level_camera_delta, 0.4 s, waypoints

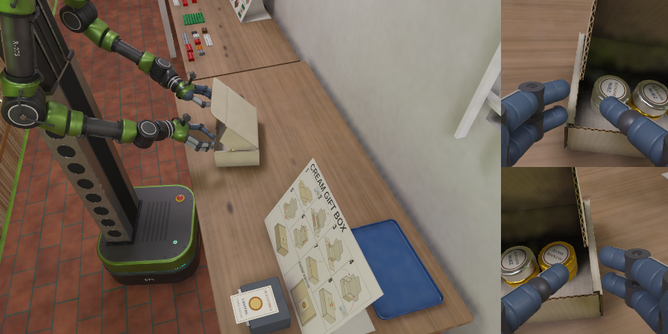R -182 921 964, 88 48 1, 0 2 -100, 24, tips 0 -21 145, 12 20 147, -12 20 147. L -186 920 1190, 88 48 2, 4 -3 -100, 23, tips 0 21 145, 12 -20 146, -12 -20 146. Base. Camera 1052, -3 74 67, 100 4 0

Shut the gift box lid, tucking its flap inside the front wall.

R499498500500500500501t500500500i500501500m500500500 L498498500500500500501t500500500i500500500m500500500 B500500500
